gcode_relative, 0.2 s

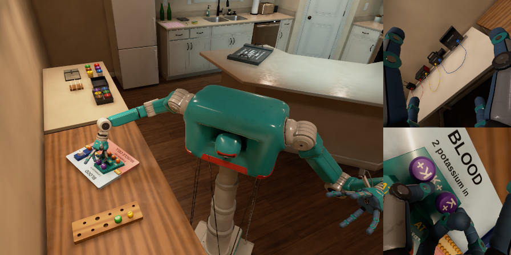R 225 -687 914, 44 2 -90, -2 -100 -3, 41, tips 0 -30 123, 94 0 110, 0 25 123, 17 0 79. L 289 462 1253, 75 -65 -14, -66 -75 -3, 126, tips 0 73 123, 73 0 123, 0 -73 123, -73 0 123. Base. Camera 962 237 1904, -74 -35 -57, -45 89 3

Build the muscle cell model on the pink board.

T1 G91 G1 X0.0 Y0.0 Z0.0 A0.0 B0.0 C0.0 S39.2
T1 M100 (thumb) 0.0 -2.9 0.3
